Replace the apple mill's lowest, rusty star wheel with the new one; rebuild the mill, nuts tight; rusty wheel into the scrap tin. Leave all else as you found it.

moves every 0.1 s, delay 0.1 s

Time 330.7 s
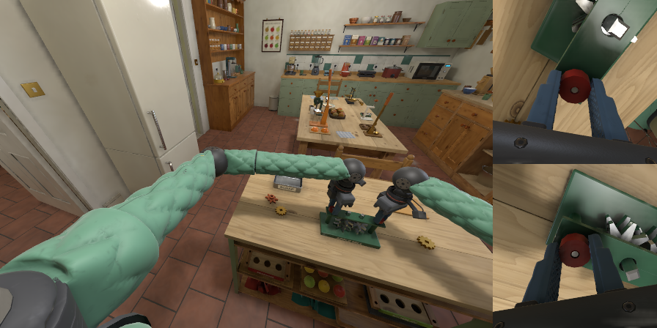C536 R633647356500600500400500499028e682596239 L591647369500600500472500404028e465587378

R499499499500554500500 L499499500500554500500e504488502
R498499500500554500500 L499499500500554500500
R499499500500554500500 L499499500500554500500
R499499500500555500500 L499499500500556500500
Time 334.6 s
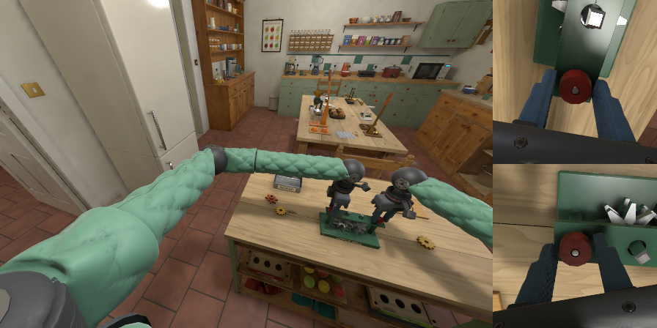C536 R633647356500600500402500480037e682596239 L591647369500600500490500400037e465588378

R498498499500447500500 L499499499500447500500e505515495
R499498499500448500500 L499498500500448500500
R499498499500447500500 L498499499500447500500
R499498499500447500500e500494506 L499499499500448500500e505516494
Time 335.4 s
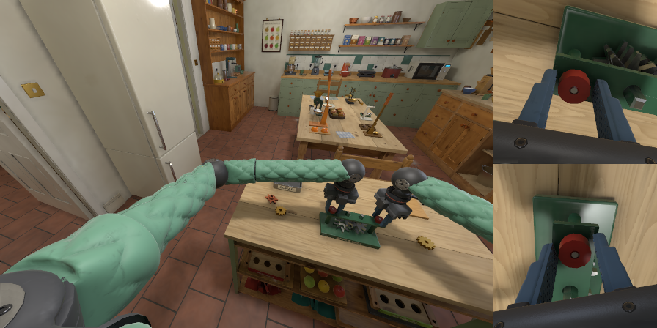C536 R633647356500600500521500402037e684590240 L591648368500600500600500491037e465601374

R499498499500449500500 L499498500501449500500
R499498499501466500500 L499499499500465500500
R499498499501486500500 L499498500500486500500
hold
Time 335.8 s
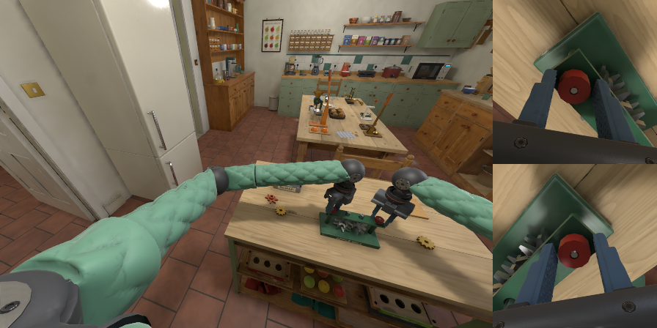C536 R633647356500600500566500425037e684589240 L591647369500600500591501541037e466607372

hold
R499498500500501499463 L499498499500500499463
hold
R498498500500500500500
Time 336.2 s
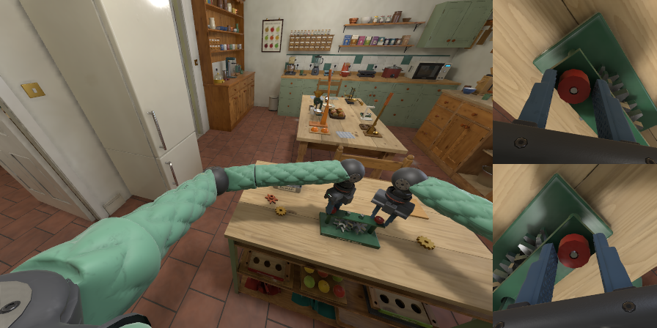C536 R633647356500600500566500425029e684589240 L591647369500600500591500541028e465607372

hold
R499498499500501500500 L499499500500502500500
R499498499500518500500e499502505 L499499500501518500500e504491503
R499498499500539500500 L499499500501539500500
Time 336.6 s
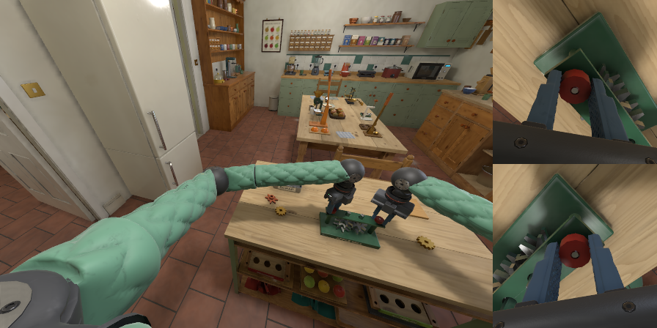C536 R633647356500600500558500419028e684589240 L591647369500600500595500532028e465605372

R499498499500550500500 L499499500500551500500
R499498499500552500500 L499499500500552500500e503483505
R499498499500552500500 L499499500501552500500
R499499499500553500500 L499499500501554500500
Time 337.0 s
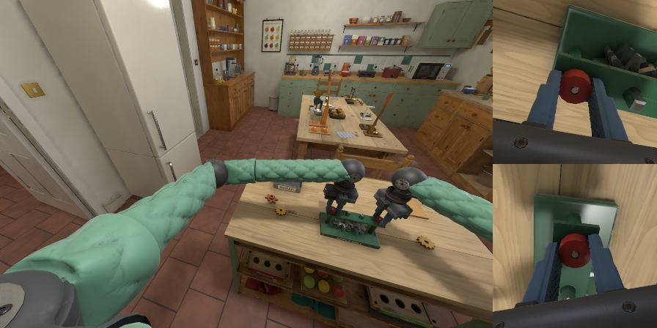C536 R633647356500600500486500401028e684592240 L591648369500600500590500457028e465598375

R499499499500553500500 L499499500500554500500e504485504
R499499500500553500500 L499499500500553500500
R499499500500554500500e497508504 L499499500501553499500
R499499500501553500500 L499499500500552499500
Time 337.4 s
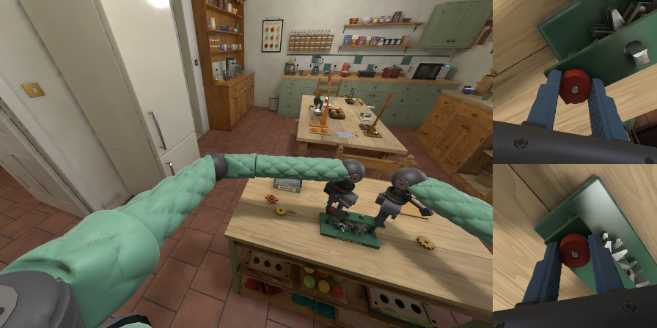C536 R633647356500600500420500440028e683595240 L591648369500600500533500406028e465592377

R499499500500553500500 L499499500500553500500e504486503
R499499500500552500500 L499499499500553500500
R499499500500552499500 L499499499500552500500
R499499500500553499500 L499499500500553500500
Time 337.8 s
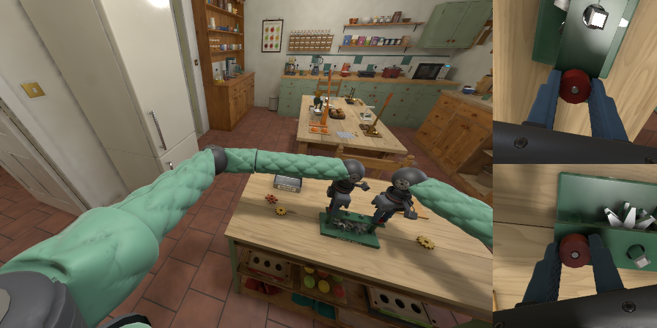C536 R633647356500600499403500525028e682598240 L591647369500600500448500415028e465586379

R499499500501553500500e496508503 L499499500500553500500e506490501
R500499500501552499500 L499499500500552500500
R500499500500552499500 L499499499500552500500
R500499500500553500500 L499499500500553499500e505492501
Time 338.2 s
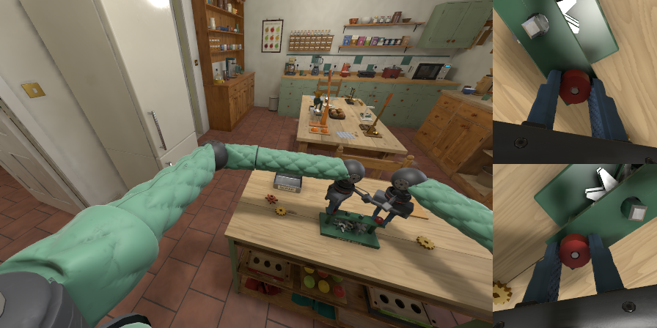C536 R633648356500600500441500581028e681601239 L591648369500600500405500468028e466582380

R500499500500552499500 L499499500500553499500
R500499500500553499500e495511504 L499499500500553500500
R500499499500553500500 L499499500501552500500
R500499499500554499500 L499499500500553499500
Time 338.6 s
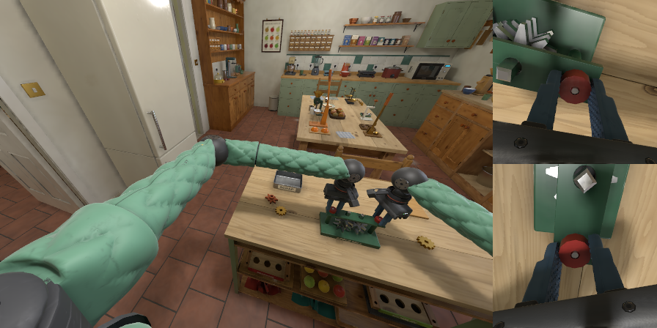C536 R633647356499600500515500599028e679605239 L591648369500600500410500544028e466577380

R500499499500553499500 L499499500500553500500e504494500
R500499499500551500500 L499499500501551499500
R500499499500536500500 L499499500500536499500
Re498502504 L499499500500515500500
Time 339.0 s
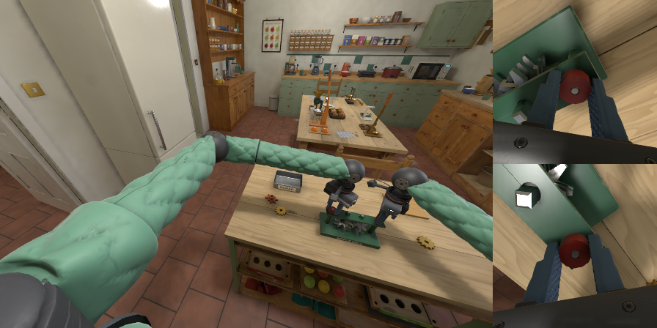C536 R633647356500600500576500565028e677610239 L591647369500600500460500592028e467574381

R500499499500503499500
hold
hold
R499498499500500500500
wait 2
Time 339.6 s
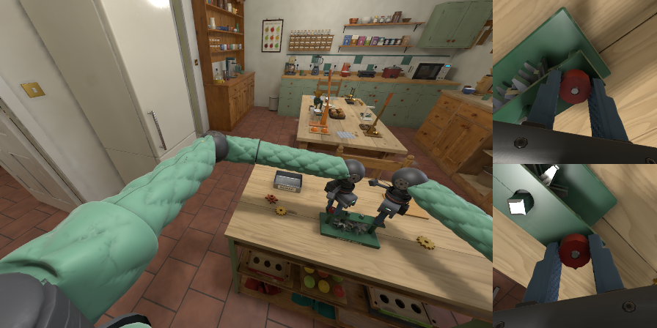C536 R633647356500600500577500564028e677609239 L591648369500600500461500592028e467574381

hold
R499498499500500500500
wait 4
R499498499500500500510 L499499500500499500510
R499498499500499500509 L499499500500499500509
R500499499
hold
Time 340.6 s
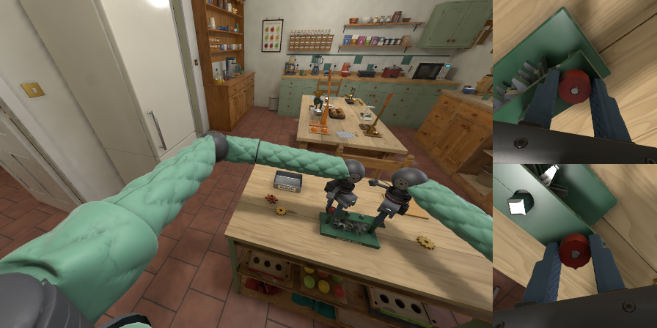C536 R634647356500600500576500565037e677609238 L591648369500600500461500592037e466574381

R499498499500490500500 L499498499500490500500
R498497499500469499500 L499498499500470500500
R498498499500453499500 L498498499500453500500
R498498500500448500500 L498499499500448500500e503509498
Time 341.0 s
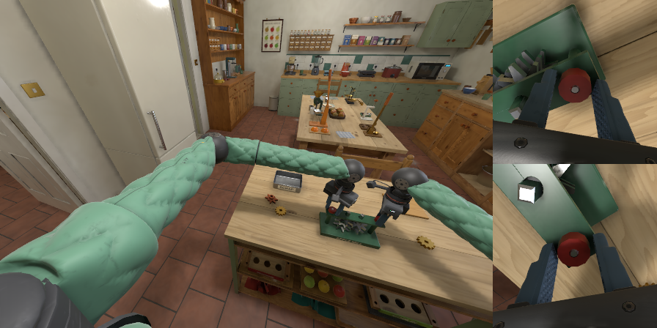C536 R633648356500600500545500589037e678607238 L591648369500600500428500570037e466576380

R499498500500448500500 L499499499500448500500
R499498499500449500500e503490505 L499498499501448500500
R499498499500448500500 L499498498501447500500
R499498499500447500500 L499498499500447500500
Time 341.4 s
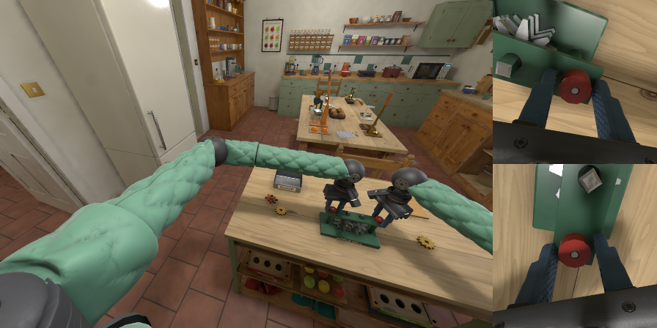C536 R633647356500600500470500595037e680602239 L591647369500600500400500499037e465579380

R498499499500446500500 L499499499500447500500
R499498500500447500500 L499499500500448500500e504513496
R499498500500447500500 L499498499500448500500
R499498499500448500500 L498498499500448500500e503511497
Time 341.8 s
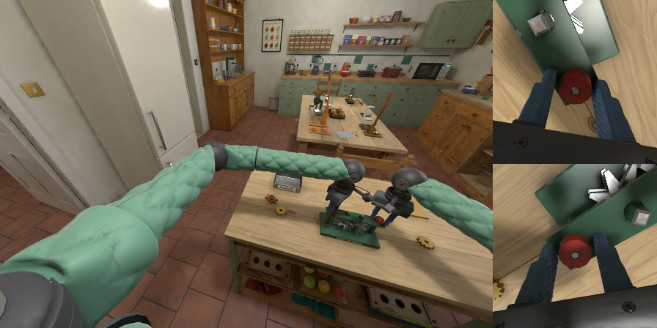C536 R633648356500600500411500545037e681599239 L591648369500600500430500428037e465585379

R499499498500448500500 L498500499500448500500
R499498499500448500500e501494506 L499498500500448500500
R499497500500447500500 L499498499500446500500
R498498500500449499500 L499499499500448500500
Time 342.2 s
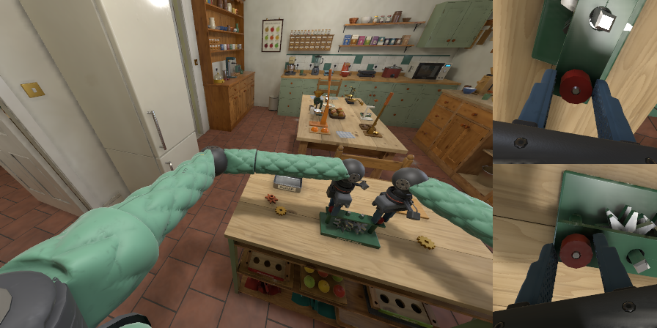C536 R633647356500600500405500468037e683595239 L591647369500600500502500400037e465589378

R498498499500448499500 L499499499500448500500e505514495
R499498499500447500500 L499499499500448500500
R499498499500448500500 L499498499500448500500
R499498500500447500500e500495506 L499499499500447500500e505516494
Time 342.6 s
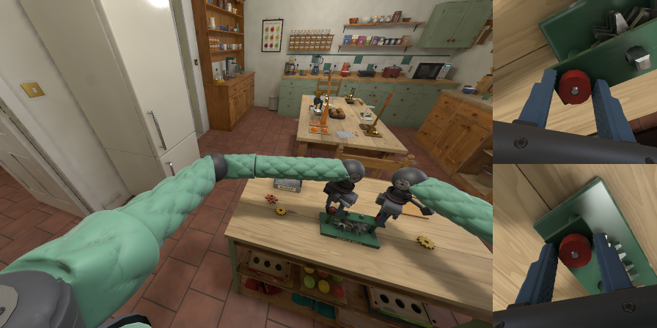C536 R633647356500600500454500411037e683593239 L591647369500600500571500430037e465596376

R499498500500447500500 L499499499500447500500
R499499499500448500500 L499498500501448500500
R499498499500447500500 L498499499500447500500
R499498499500447500500 L498498499500447500500e505518492
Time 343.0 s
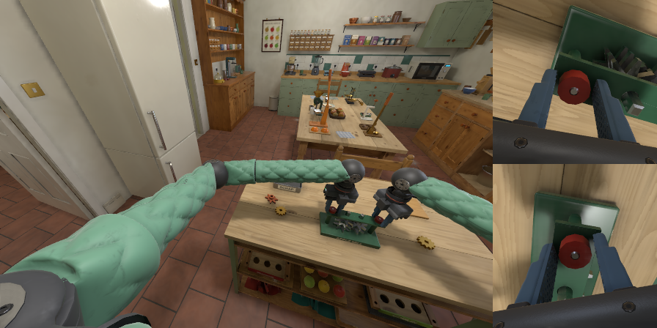C536 R633647356500600500531500405037e684590240 L591647369500600500600500501037e465603373

R498498499500457500500 L498499499500457500500
R498498499500479500500 L499498500501478500500
R499498500
hold
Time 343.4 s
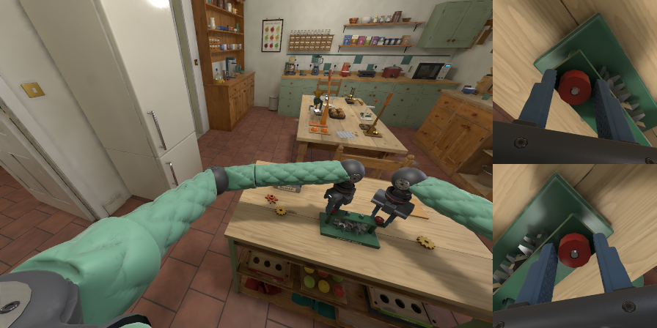C536 R633647356500600500565500424037e684589240 L591648369500600500592500540037e465606372

hold
R499498499501500500463 L499499499500501499463
hold
L499498499500500500500
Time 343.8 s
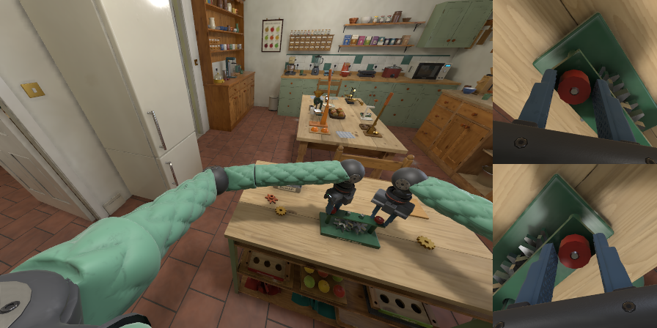C536 R633647356500600500565501424036e684589240 L591648369500600500592500539028e465607372

hold
hold
hold
R499498499500510499500 L499498499500510500500
R499499499499530499500e498503506 L499498499500530500500
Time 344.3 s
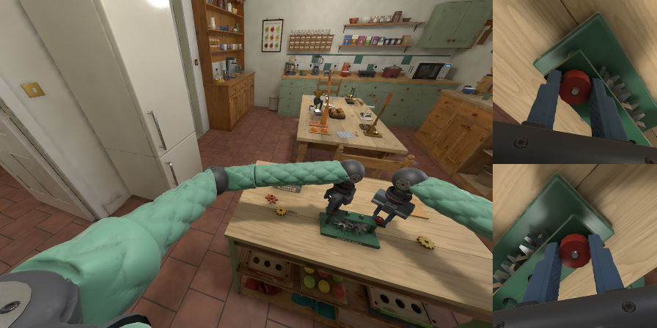C536 R633647356500600500561500420028e684589240 L591648369500600500594500534028e465606372

R499499499500546500500 L499498499500546500500
R499499499500551500500 L499498499500551500500e504482506
R499499499499553500500 L499498499500553500500
R499499499500552500500 L499498499500553500500
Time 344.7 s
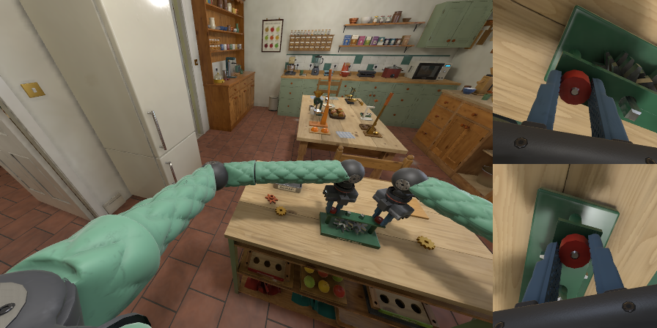C536 R634647356500600500502500400028e684591239 L591648369500600500596500472028e465599375

R499499499500552500500 L499498499500552500500e505485504
R499499499500552500500 L499498499500552500500
R499499500500553500500 L499498499500553500500
R499499500500553500500e496508506 L499498500500552500500e505487503
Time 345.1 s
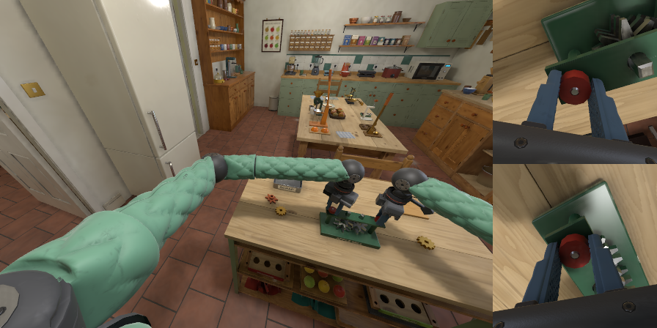C536 R634647356500600500431500428028e683594239 L591648369500600500548500412028e465592377

R499499500500552500500 L499498500500552500500
R499499500500552500500 L499498500501552500500
R499499500500553500500 L499498500501552500500
R499499500500553500500 L499498500500553500500e505487502
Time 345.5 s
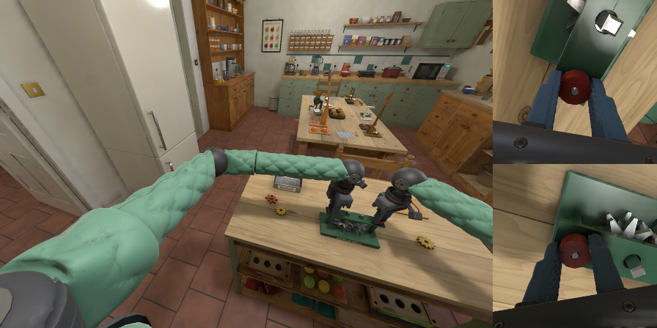C536 R633647356500600500400500497028e682597239 L591648369500600500473500404028e465587378

R499499500500553500500 L499498500500553500500
R499499500500552500500e496509504 L499498500501552499500
R500499500500553500500 L499498500500553499500
R500499500501553500500 L499498500500553500500
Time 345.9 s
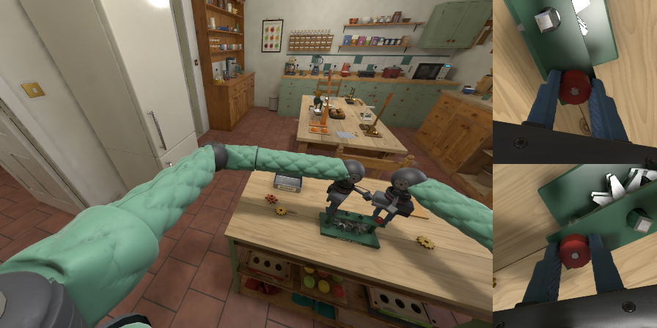C536 R633648356500600500428500569028e681600239 L591648369500600500412500452028e466582380

R500499500501552500500 L499498500501552500500e507493500
R500499500500552500500 L499498500500552499500
R500499500500553500500 L499498500500553499500e506493500
R500499500501553499500 L499498500501553500500
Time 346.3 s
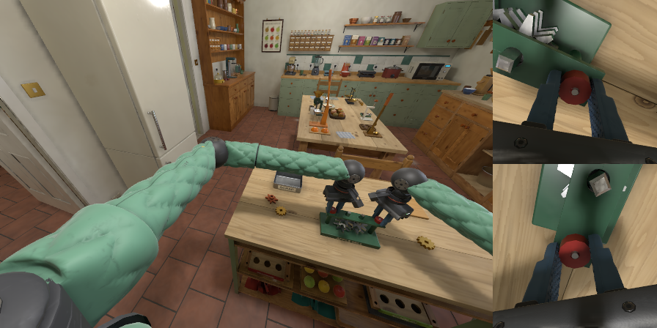C536 R633648356500600500497500600028e679605239 L591648369500600499404500527028e466578380

R500499499500553499500 L499498500501553499500
R500499499500553500500e495512504 L499498500500552499500e505495500
R500499499500544500500 L499498500500543500500
R500499499500522499500 L499498500500523499500
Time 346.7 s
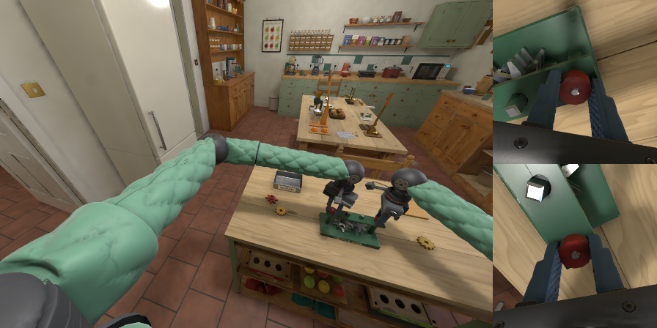C536 R633648356500600500568500573028e678609239 L591648368500600500450500586028e467574381

hold
hold
R499498499500500500500
hold
hold
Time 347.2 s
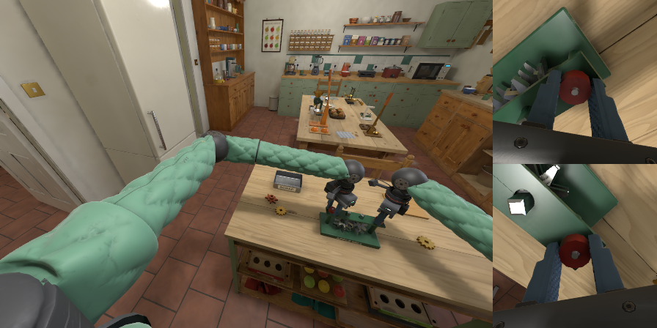C536 R633648356499600500576500565028e677609239 L591648368500600500461500592028e466574381

hold
R499498499500500500500
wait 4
R499498499500500500500
hold
hold
hold
R499498499500500500510 L499498500500500500510
R499499499500499500509 L499498500500500500509
R500499499
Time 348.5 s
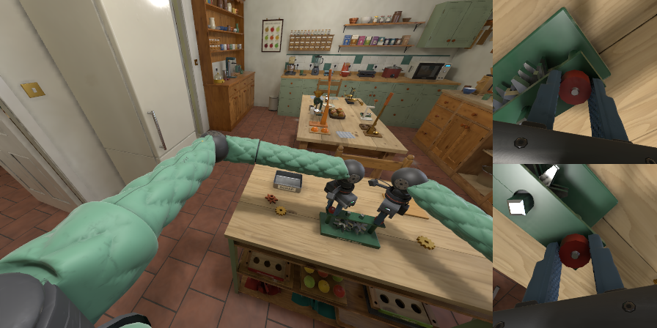C536 R633648356499600500576500565037e677609239 L591648369500600500461500592028e466574381

hold
R499498499500492499500 L499498499500491500500
R498498499500472499500 L499498499500472500500
R498498499500456500500 L499499499500456500500
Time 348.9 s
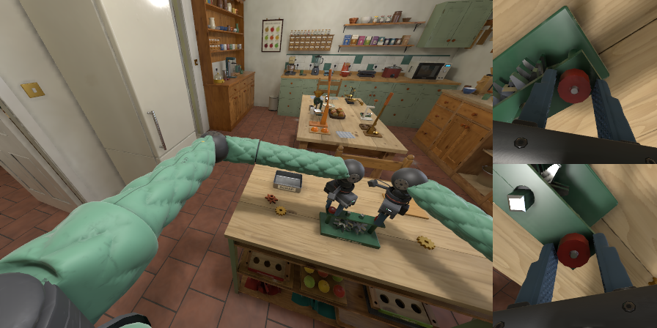C536 R633648356500600500563500578037e678608238 L591648369500600500444500583037e466575380

R498498500500450500500 L498499499500450500500e503509498
R499497500500450500500 L498499498500450500500
R499498499500448500500e503490505 L499498499501449500500
R499498499500449500500 L499499499500449500500
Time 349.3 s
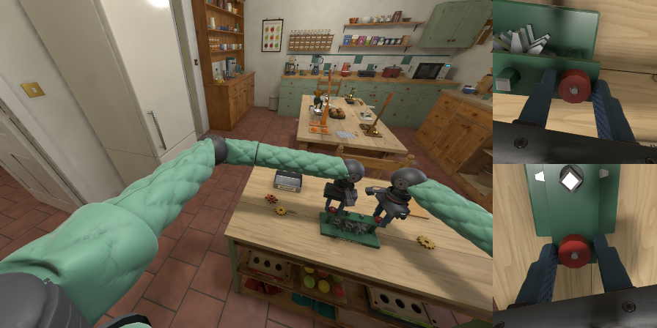C536 R633648356500600500483500599037e680603239 L591648369500600500401500514037e466578380

R499498499500449500500 L499498499500448500500
R499498499500449500500 L499499499500448500500e503511497
R499498500500449500500 L499499499500449500500
R499498499500448500500 L499498500500449500500
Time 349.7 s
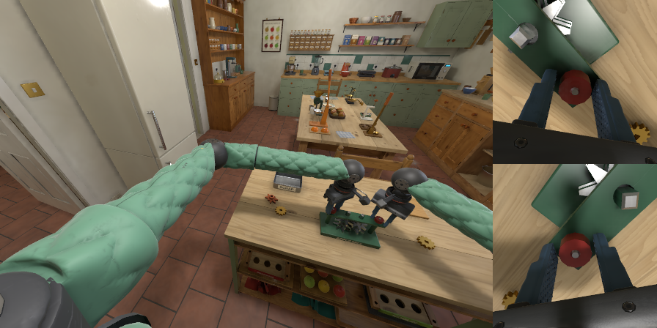C536 R633648356500600500426500567037e681600239 L591648369500600500414500449037e465582379

R499498499500449500500 L499499500500449500500
R499498499500449500500e501493506 L499498499500449500500e505513496
R498499499500448500500 L498499499500449500500
R499497500500449500500 L499498499500449500500
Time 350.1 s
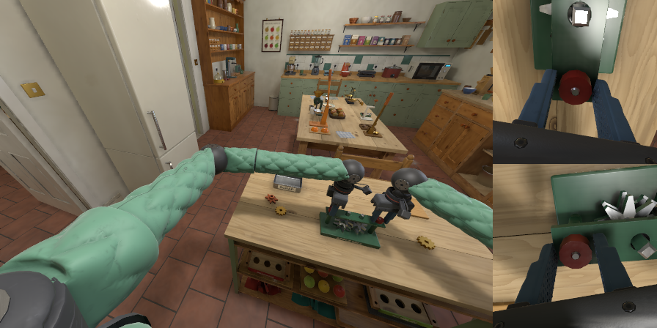C536 R633648356500600500401500487037e682596239 L591648369500600500483500402037e465587378

R499498500500450500500 L499499499500449500500e506514495
R499498500500450500500 L499498499500450500500
R499498499500449500500 L499498499500449500500
R498498499500449500500 L498500499500449500500e505515495
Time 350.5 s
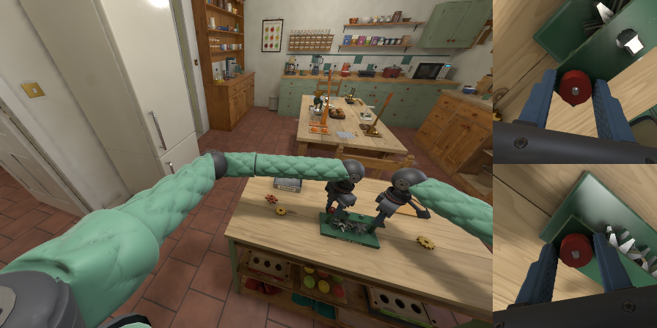C536 R633648356500600500430500429037e683594239 L591648368500600500547500412037e465593377

R498499499500450500500 L499498500500450500500
R499498499500449500500e500494507 L498498499500449500500
R499498500500449500500 L499499499500449500500
R499498499501456500500 L499499499500456500500
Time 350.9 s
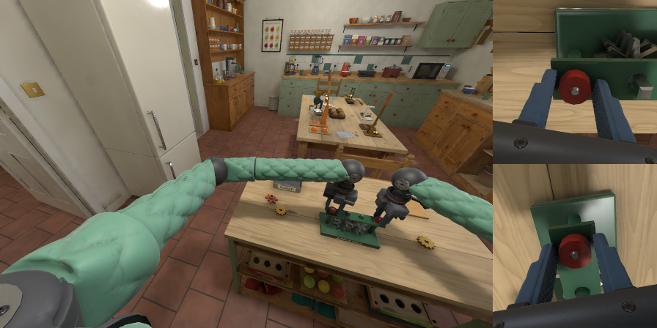C536 R633648356500600500498500400037e684591240 L591648369500600500595500468037e465599375

R499498499501476500500 L499499499500476500500
R499498499
hold
hold
